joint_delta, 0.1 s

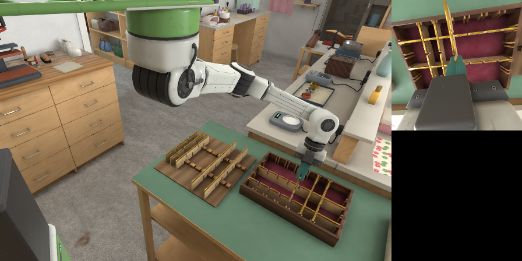R joints -31 72 105 65 -95 -77 117, 824 -95 948, -24 -13 -96, -49 87 0, 4. Torso joints 590. Base. Camera 151 -481 1616, 39 71 -59, 89 -45 4

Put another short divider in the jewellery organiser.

R526490500463501499545496 B500500500
